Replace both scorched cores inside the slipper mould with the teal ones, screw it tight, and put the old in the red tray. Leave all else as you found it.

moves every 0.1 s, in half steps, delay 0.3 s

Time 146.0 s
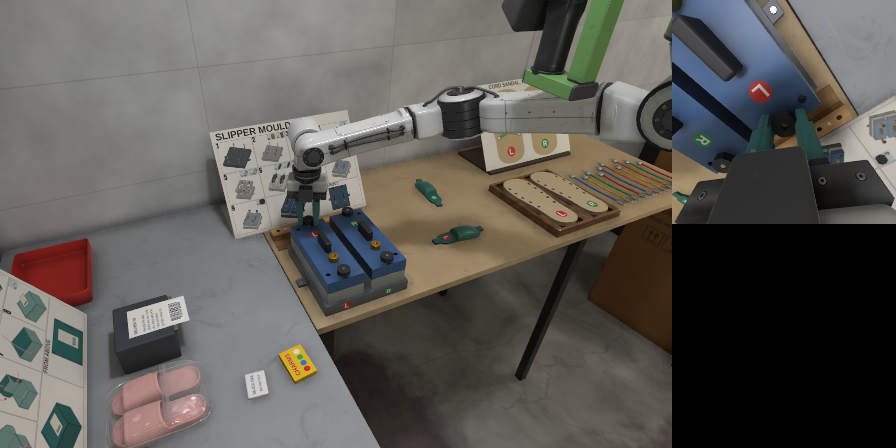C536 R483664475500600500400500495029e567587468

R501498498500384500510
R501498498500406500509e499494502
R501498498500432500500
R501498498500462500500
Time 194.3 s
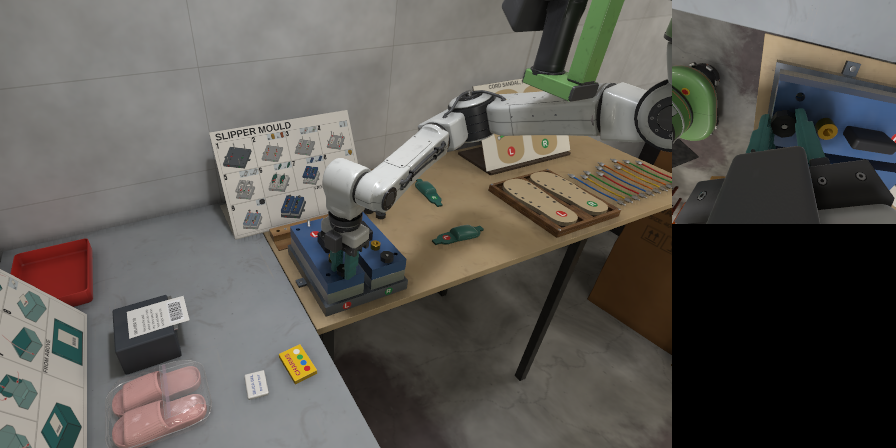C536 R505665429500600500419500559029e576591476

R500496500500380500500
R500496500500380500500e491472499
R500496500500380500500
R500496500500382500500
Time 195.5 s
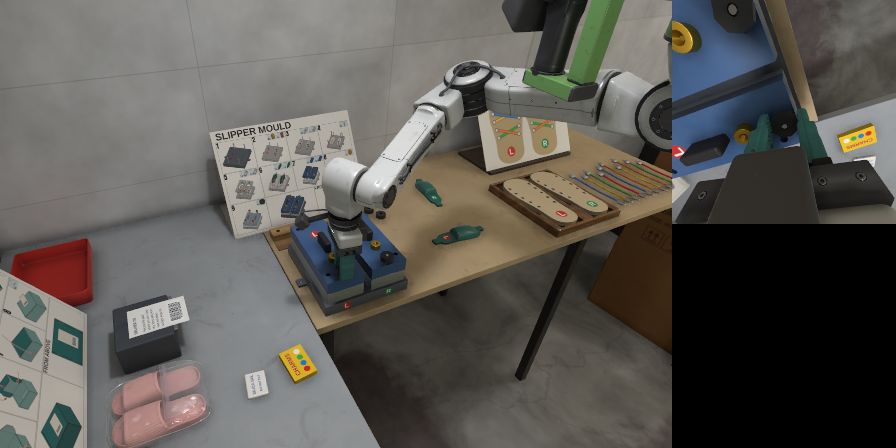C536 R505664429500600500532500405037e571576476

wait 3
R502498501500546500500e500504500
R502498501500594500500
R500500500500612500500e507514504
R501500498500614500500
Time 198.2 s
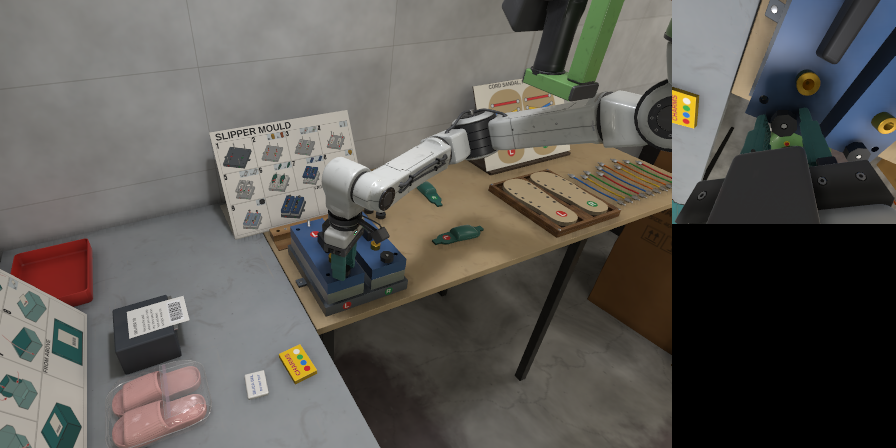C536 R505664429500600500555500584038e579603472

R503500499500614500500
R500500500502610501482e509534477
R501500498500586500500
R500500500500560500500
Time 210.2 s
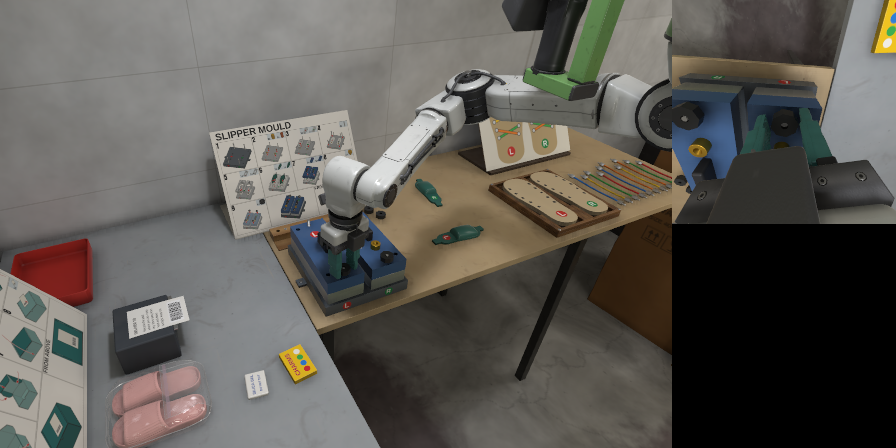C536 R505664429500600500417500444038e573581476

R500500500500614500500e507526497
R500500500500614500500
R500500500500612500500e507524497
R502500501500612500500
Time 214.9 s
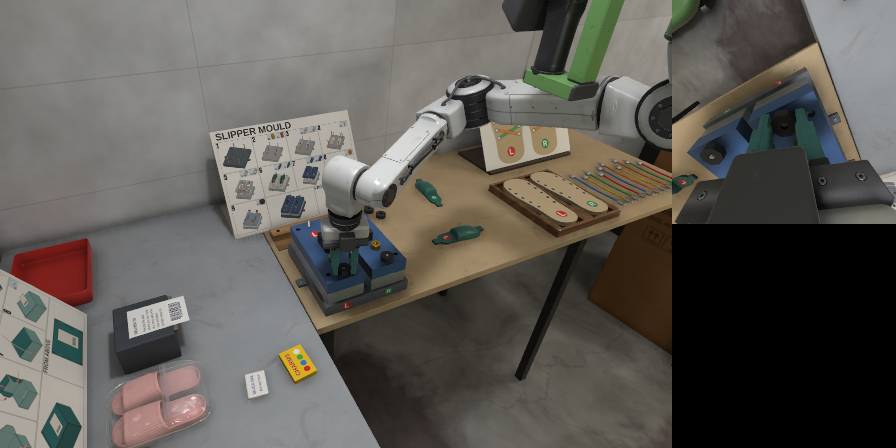C536 R505663429500600500403500477029e573583476

R500500500500388500500e494478499
R500500500500388500500
R500500500500390500510e497480501
R500500500500412500509
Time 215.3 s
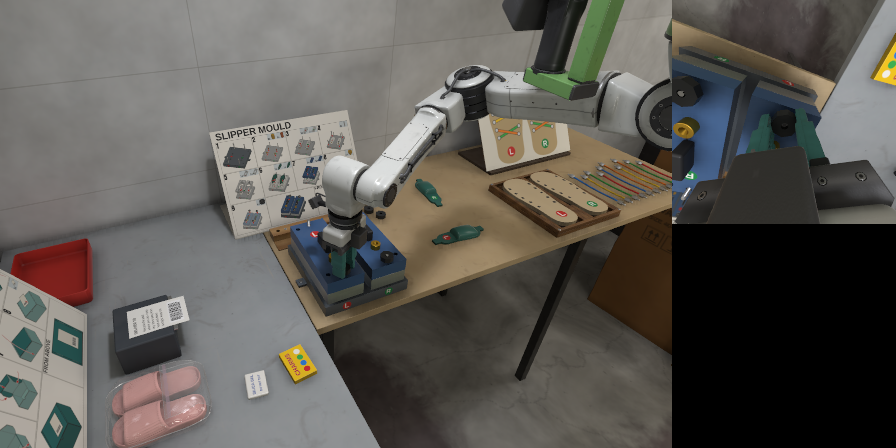C536 R505663429500600500444500417029e572579476

R500500500500440500500
R500500500500468500500
hold
hold
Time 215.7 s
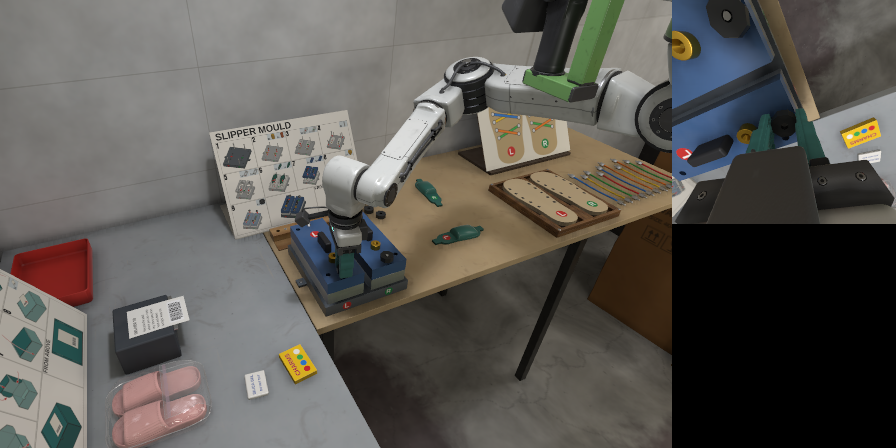C536 R505663429500600500527500404032e571575476

hold
hold
hold
R500498500500548500500e503502502
R500498500500596500500
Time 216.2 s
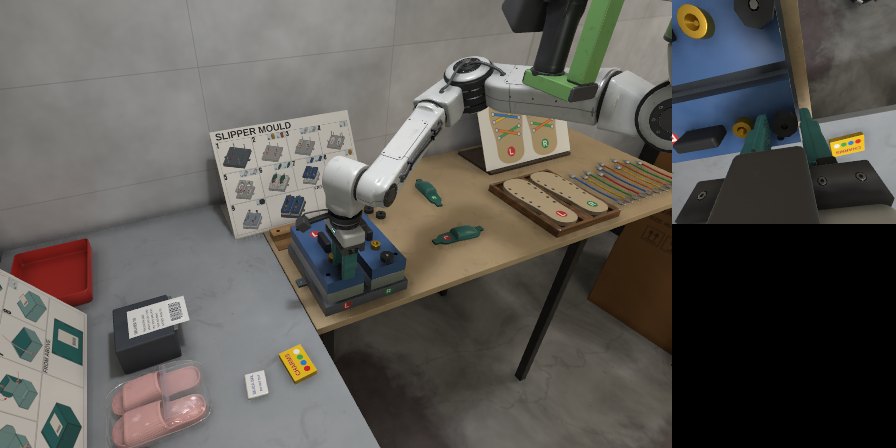C536 R505664429500600500540500408038e570575476

R500500500500614500500e509514505
R501500498500614500500
R500498500500614500500
R500500500500616500500e506518501
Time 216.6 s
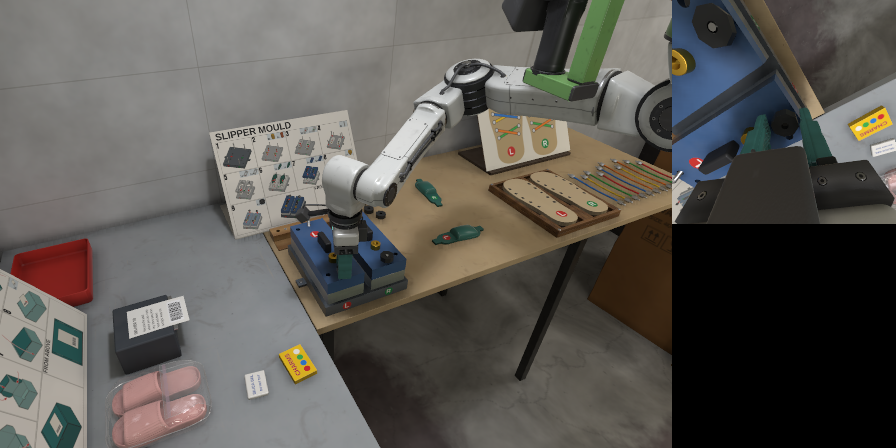C536 R505663429500600500506500400038e571576476

R500500500500616500500
R500500500500614500500e508518502
R502500501500614500500
R500498500502616501500
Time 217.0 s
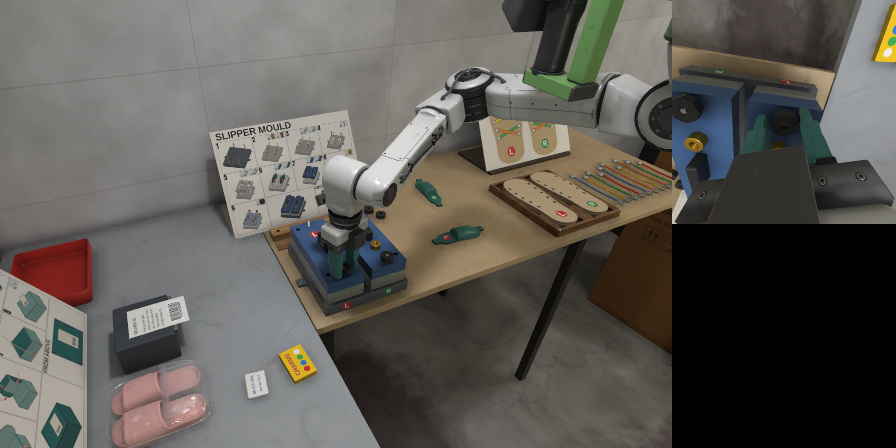C536 R505663429500600500422500438038e572580476

R501500498500616500500e505526496
R500500500500614500500
R500500500500614500500e507524497
R501500498500616500500
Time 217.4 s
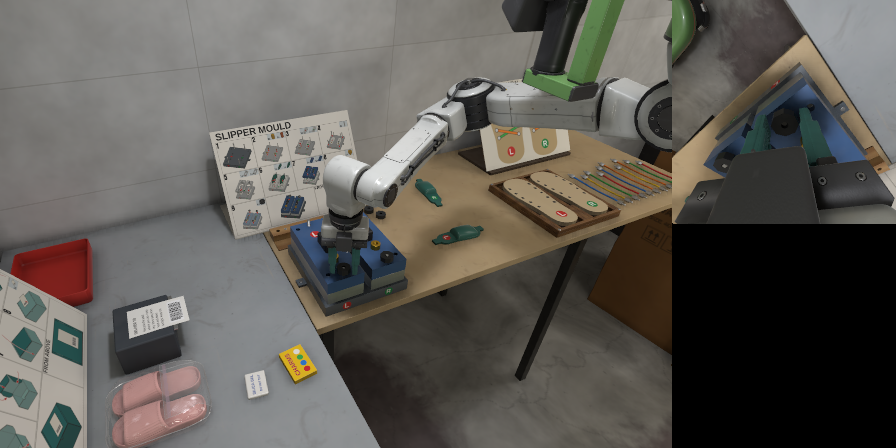C536 R505663429500600500402500519038e574585477

R500500500500616500500e508528495
R500500500500616500500
R500498500500614500500e509528493
R503500499500614500500
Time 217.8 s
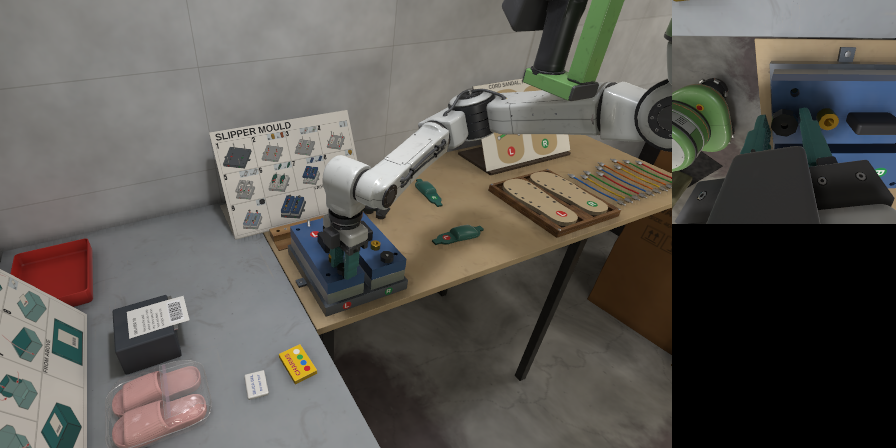C536 R505663429500600500441500581038e576591476

R500500500500616500500e508532491
R500500500500616500500
R500500500500614500500e509532489
R500500500500610500482
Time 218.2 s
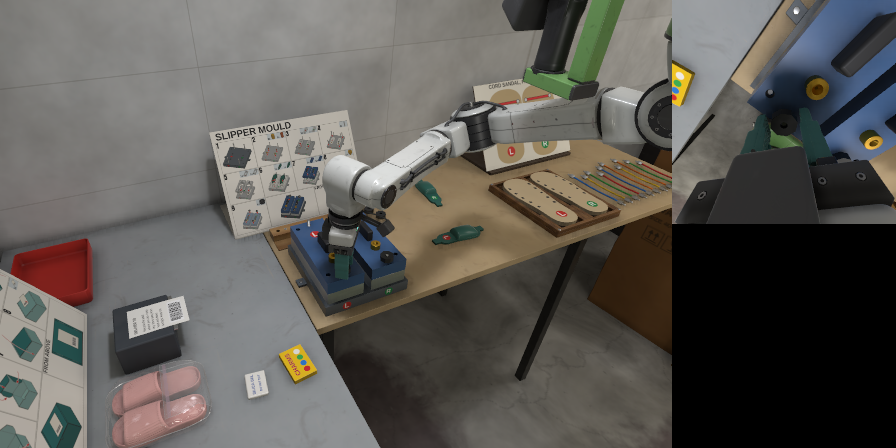C536 R505663429500600500533500594038e578597474

R500500500500588500500
R501500498500562500500e505518491
R501500498500532500500
R500498500
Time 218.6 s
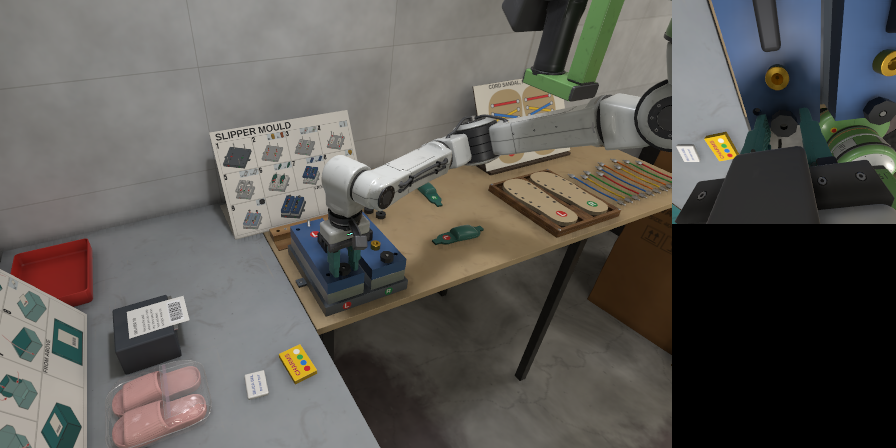C536 R505663429500600500592500540038e579605472

hold
R502500501500500500500
hold
hold
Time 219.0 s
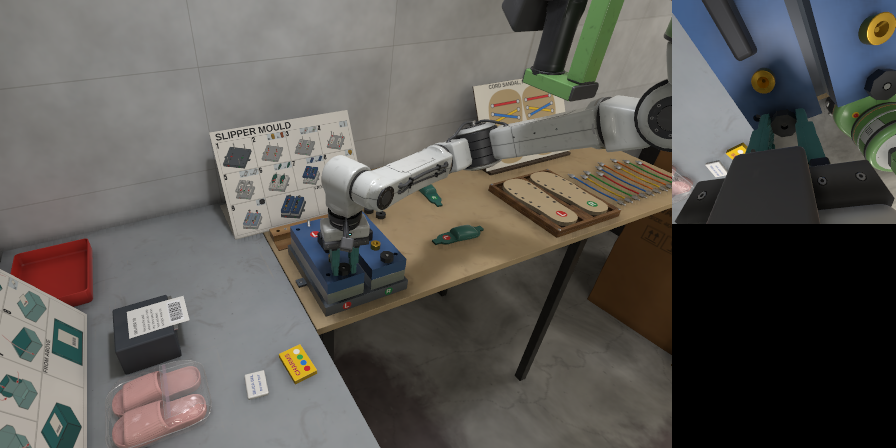C536 R505663429500600500598500521029e580607470

R502498501500452500500
R502498501500402500500e492470514
R502498501500384500500
R502498501500382500500e490458517
R502498501500380500500
R502498501500380500500
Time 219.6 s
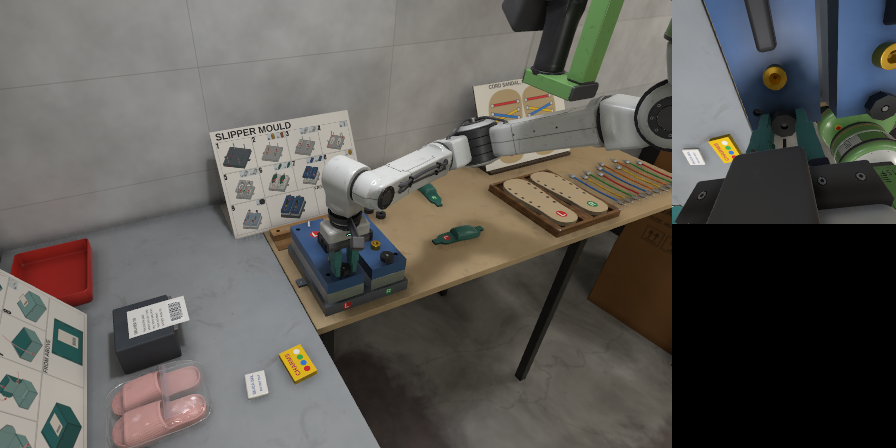C536 R505663429500600500585500552029e579604472

R502496501500382500500e491462511
R502496501500382500500
R502496501500382500500e490464508
R502496501500380500500
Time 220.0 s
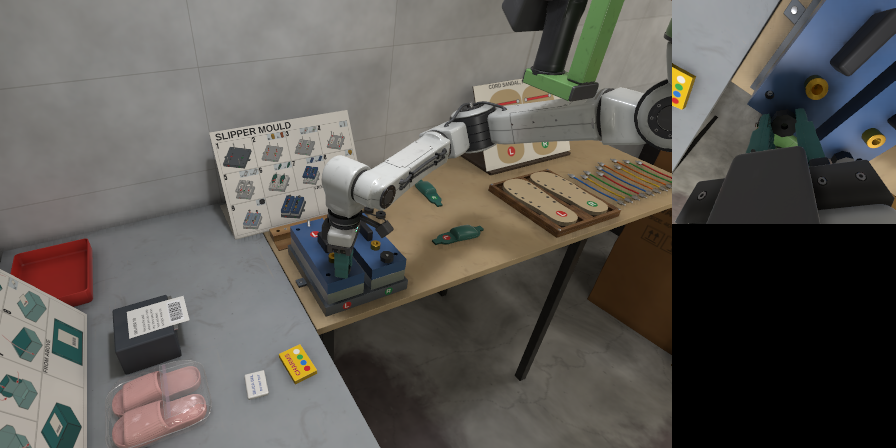C536 R505663429500600500515500599029e577597474

R502496501500380500500e491464507
R502496501500382500500
R502496501500382500500
R502496501500380500500e492470502
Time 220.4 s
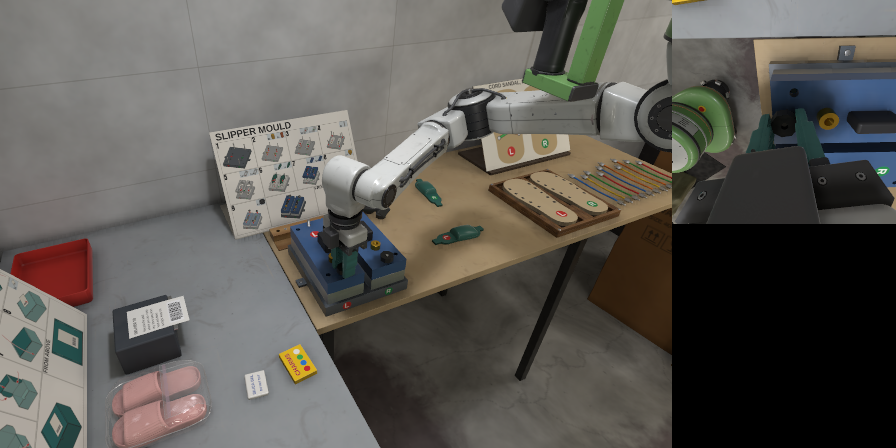C536 R505663429500600500434500575029e575590476

R502494501500380500500
R502494501500382500500
R502494501500382500500e493472500
R500494500500380500500
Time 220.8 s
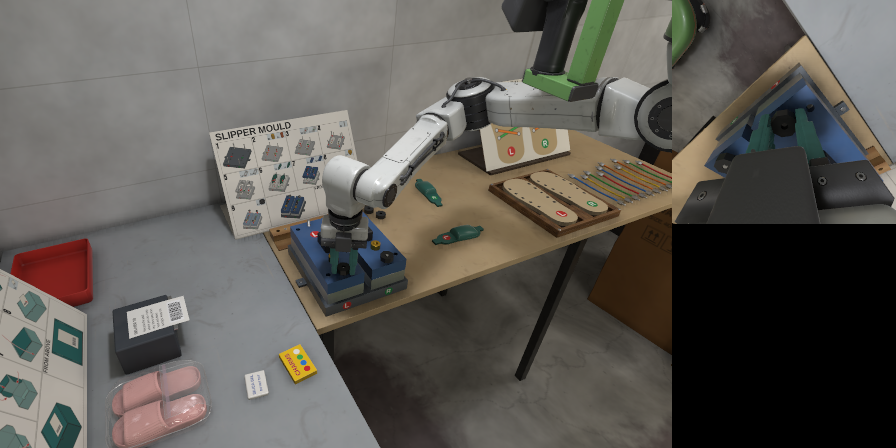C536 R505663429500600500400500498029e574584476

R500494500500380500500e492476498
R502494501500386500500
R500496500500410500500e497480501
R500500500500438500500
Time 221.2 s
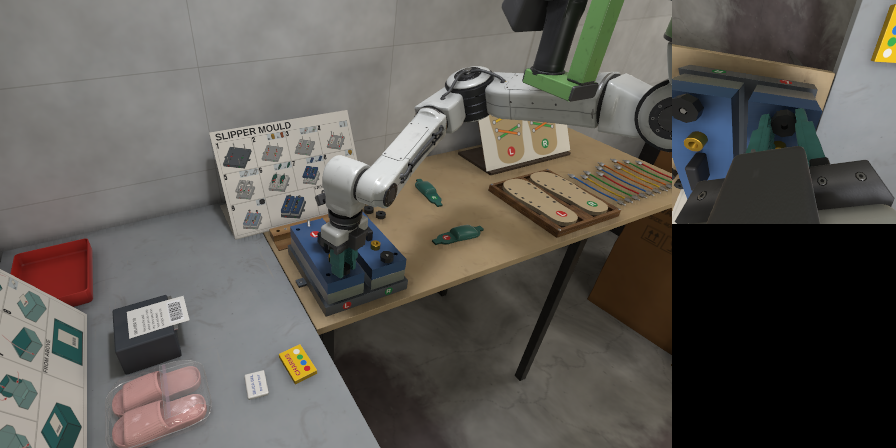C536 R505663429500600500437500422029e572579476

R500498500500468500500
hold
hold
hold
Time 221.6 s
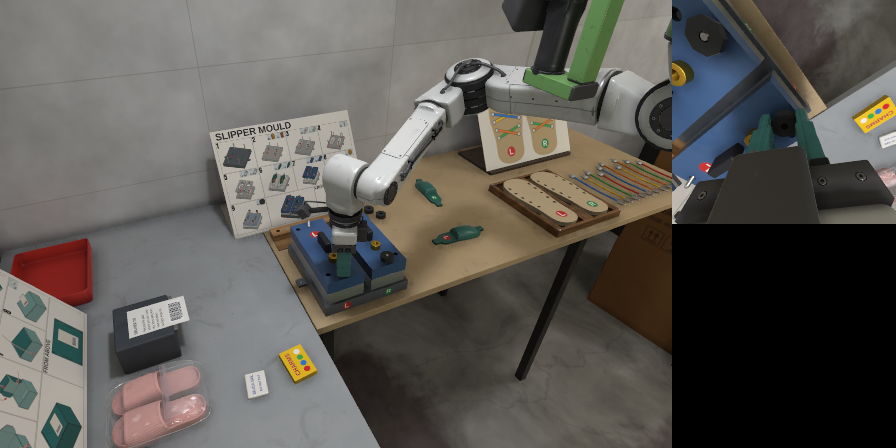C536 R505663429500600500500500400029e571575476

R501478498
R503456502500504500500
R515456523500522500500
R529470550500544500500e536480538
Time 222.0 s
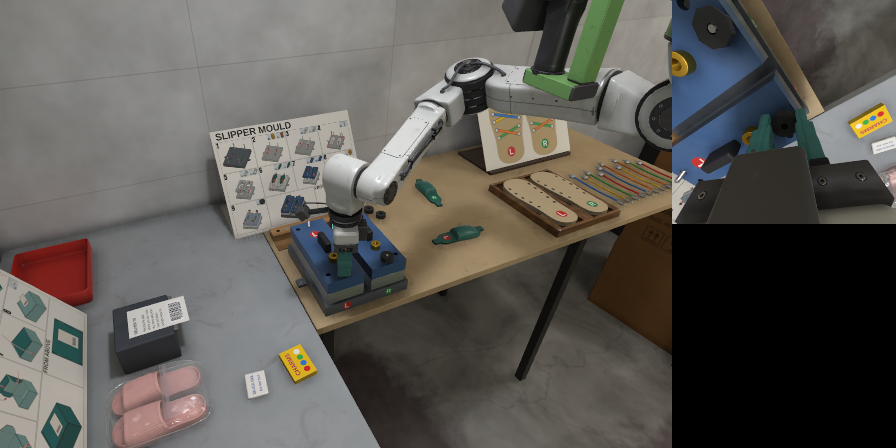C536 R505662429500600500504500400029e571575476

R549484578500568500500e559484554
R562490599500586500500e582492565
R567494610500594500500e597498567
R568496612498598499500e595496559
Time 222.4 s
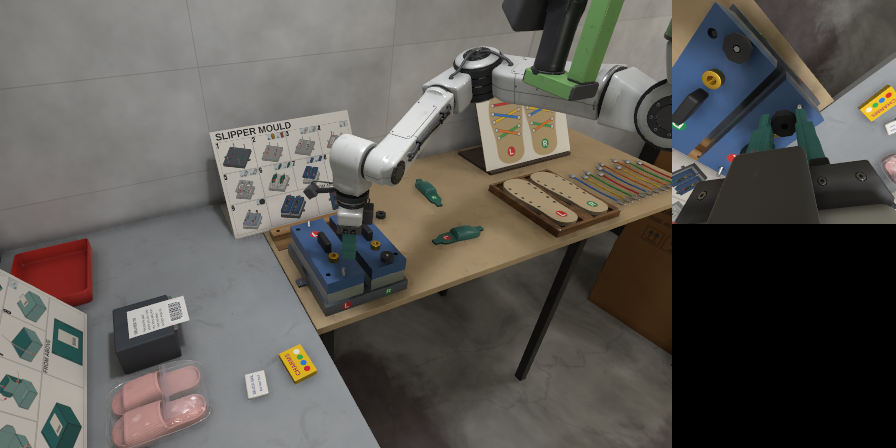C536 R508655434500600500488500401029e576571481

R570496614499598497500
R572498615501598498500
R570500614500598500500
R570508614500598500500e596506527
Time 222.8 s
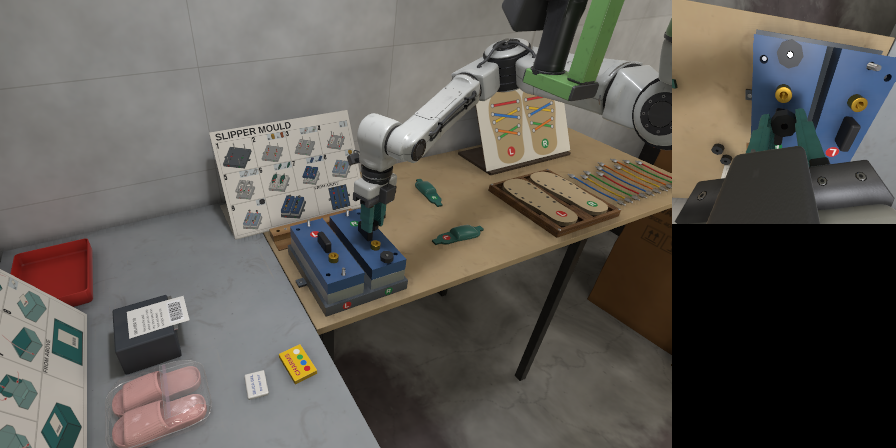C536 R524653459499600500422499438029e596569495

R568516612501598498500e591508519
R567526610501598498500e583518512
R564544603500598500500e576534505
R558560597500598500500e561544499
